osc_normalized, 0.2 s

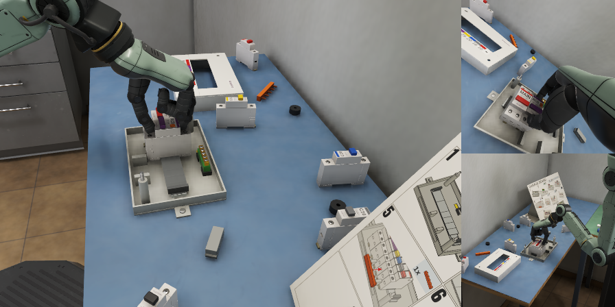R 261 -378 78, 0 1 -100, 67 -74 -1, 24, tips 20 26 148, 20 84 150, 8 54 76, -14 52 68. Base. Camera -196 -732 451, 71 35 -61, 46 -89 3

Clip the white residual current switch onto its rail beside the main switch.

[-0.002, 0.001, -0.059, -0.009, -0.007, 0.001, 0.84, 0.000, 0.000, 0.000, 0.000, 0.000, 0.000, 0.000, 0.000, 0.000, 0.000, 0.000, 0.000, 0.000, 0.000, 0.000]
